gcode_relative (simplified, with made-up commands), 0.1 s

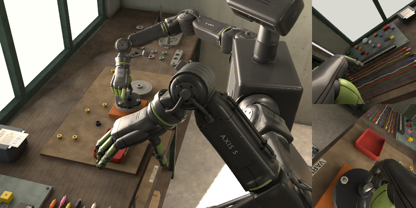R 485 -279 80, -16 1 -99, 12 99 -1, 22, tips 17 22 106, 17 73 107, 6 44 74, -10 40 66, -21 39 60. L 327 440 456, 0 0 -100, -100 0 0, 96, tips 15 12 123, 21 -106 124, 4 -106 125, -13 -107 122, -28 -104 102. Base. Camera 227 951 976, 9 -80 -59, -99 -12 1

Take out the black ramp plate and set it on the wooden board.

T1 G91 G1 X-0.8 Y0.0 Z-1.3 A0.0 B0.0 C0.0 S21.8
